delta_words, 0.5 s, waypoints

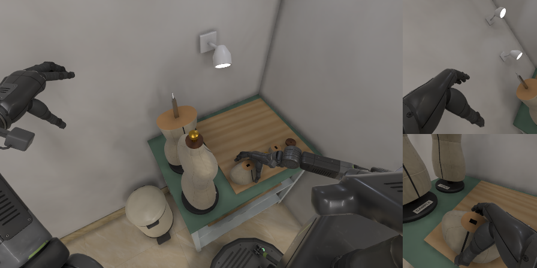R 177 883 454, -43 86 -26, -58 -5 81, 96, tips 15 -19 119, 21 113 120, 4 113 122, -13 114 118, -28 111 97. L -325 324 353, 9 82 57, -13 57 -81, 96, tips 15 12 123, 21 -106 124, 4 -106 125, -13 -107 122, -28 -104 102. Base. Camera 1640, -3 80 60, 100 3 0

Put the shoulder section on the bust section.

R down 4 tipaway 0t500510505i500490505m500489504r500488504l500490507 L right 0 tipaway 0i500500500m500500500 B500500500
